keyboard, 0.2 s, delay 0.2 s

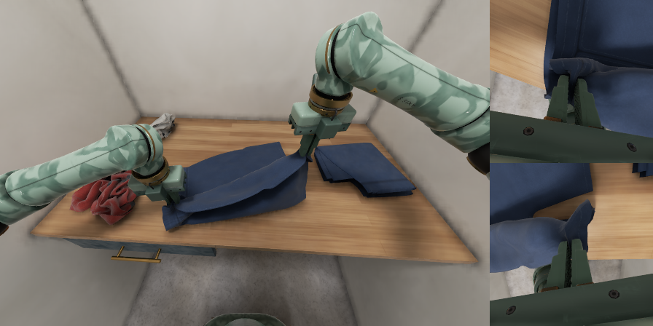R 151 267 304, -1 100 8, 99 0 14, 4. L -202 401 247, -1 100 8, 99 0 12, 10. Base. Head 0 46. Camera 1316, 0 72 70, 100 0 0

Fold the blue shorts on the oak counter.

R> x2 L> x3 B 23 -3 0.6
